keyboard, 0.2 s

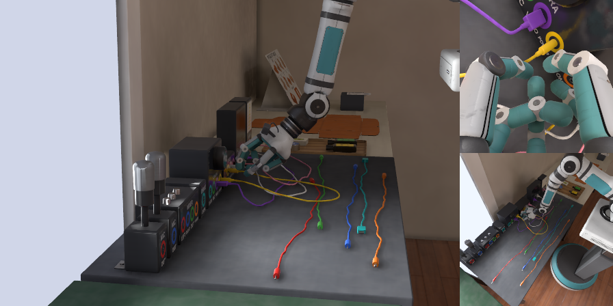R 46 458 1862, -70 71 -7, -4 6 100, 20, tips 0 -19 143, 25 -8 147, 15 22 147, 5 -7 130, 20 7 93. Base. Camera 519, 0 21 98, 100 0 0

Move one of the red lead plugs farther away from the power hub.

> d1 thumb 0 -1 1
